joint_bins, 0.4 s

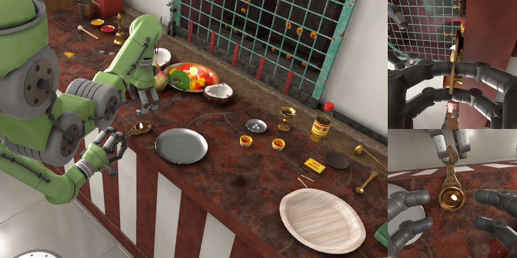R joints -27 20 43 42 128 143 66, 524 42 99, -12 1 -99, 6 100 0, 48, tips 18 -32 131, 18 32 131, -18 32 131, -18 -32 131. L joints -51 -9 9 54 38 87 -73, 473 53 9, 97 16 17, 17 2 -99, 0, tips 18 8 129, 18 -5 130, -18 -6 130, -18 6 130. Torso joints 664. Camera -97 -704 832, 60 49 -64, 69 -72 10

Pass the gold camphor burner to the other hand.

128 128 128 128 128 128 128 96 128 128 128 128 128 128 128 128 128 128 128 128 133 102 150 163 153 101 106 0 128 126 128 128 129 127 128 130 127 128 127 127 128
